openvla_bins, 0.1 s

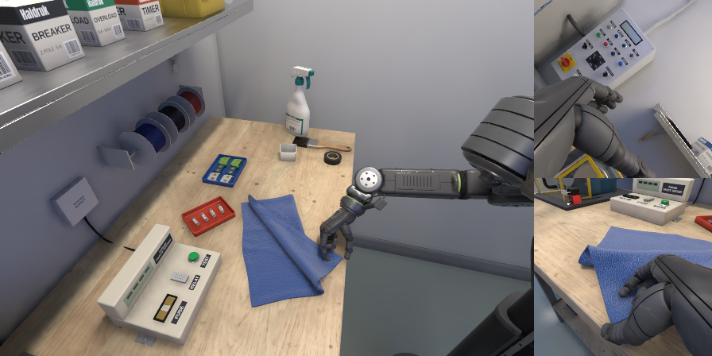R 171 192 692, 7 100 2, -99 7 -7, 24, tips 13 13 104, 13 62 105, 5 37 63, -8 34 55, -18 33 49. L 62 280 -36, -56 -64 53, 82 -32 47, 81, tips 13 10 103, 18 -89 104, 3 -89 105, -11 -90 102, -24 -88 86. Camera 1501, -2 -77 -63

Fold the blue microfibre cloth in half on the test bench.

128 128 128 128 128 128 84 128 129 128 128 125 128 128 128 128 128 128 128 128 128 128 128 128 128 128 128 128 255 128 128 128 128 128 128 128 128 128 128 128 128 128 128 128
